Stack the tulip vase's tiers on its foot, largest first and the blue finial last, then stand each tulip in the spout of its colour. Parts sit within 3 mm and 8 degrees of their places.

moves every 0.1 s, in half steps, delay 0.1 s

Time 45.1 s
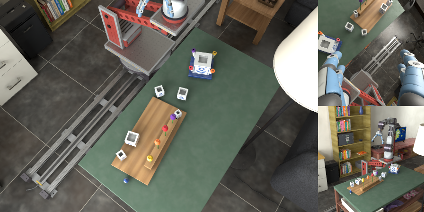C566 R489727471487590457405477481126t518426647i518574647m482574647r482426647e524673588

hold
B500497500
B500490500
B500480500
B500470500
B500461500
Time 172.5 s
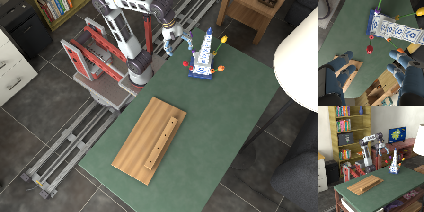C566 R516759448535592485594466510080t519453647i518549647m482547647r482453647e426744507

R451514518
R473532509
R496534501500500500500
R504524497
hold
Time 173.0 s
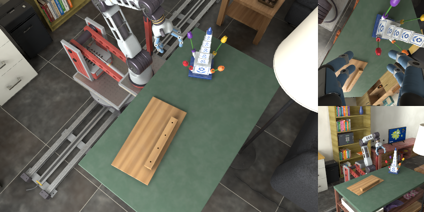C566 R506762452535592485593466510078t519453647i518547647m482547647r482453647e422748516

hold
hold
hold
hold
hold
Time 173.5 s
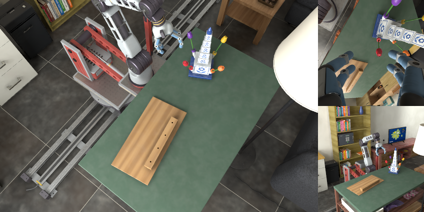C566 R506762451535592485593466510078t519453647i518547647m482547647r482453647e422748516

hold
hold
hold
hold
hold
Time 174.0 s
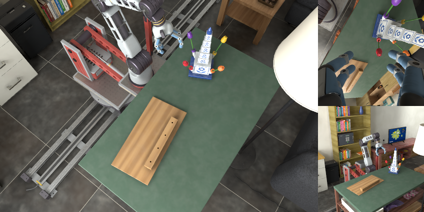C566 R506762451535592485593466510078t519453647i518547647m482547647r482453647e422748516

done
